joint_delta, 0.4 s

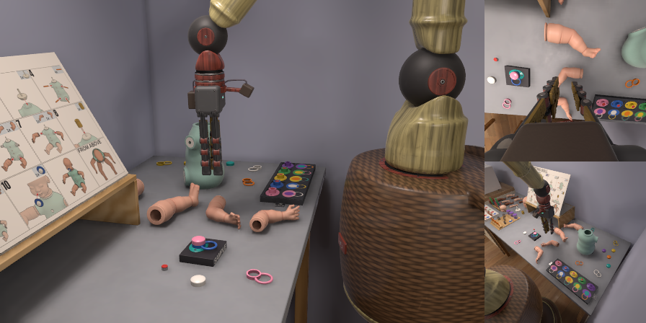R joints 4 1 35 104 -1 40 5, 493 -39 138, -1 -1 -100, -14 -99 1, 28. Torso joints 245. Base. Camera 460 936 437, -3 -96 -29, -100 4 -1

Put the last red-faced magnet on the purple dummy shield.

R398552486440512520573500 B500500500
